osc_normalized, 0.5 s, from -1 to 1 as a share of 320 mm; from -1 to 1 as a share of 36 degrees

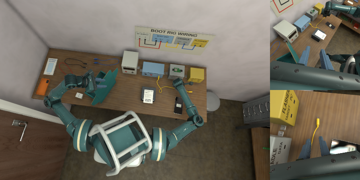R 520 -447 74, 12 -47 -88, -94 -33 4, 25. L 365 152 419, 28 -65 -71, -92 -38 -1, 31. Base. Camera 47 -77 1322, 31 3 -95, 12 -99 0

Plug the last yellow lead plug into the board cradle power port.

[-0.022, -0.121, -0.088, -0.068, -0.065, -0.327, 0.55, 0.000, 0.000, 0.000, 0.000, 0.000, 0.000, 0.44, 0.000, 0.000, 0.000]
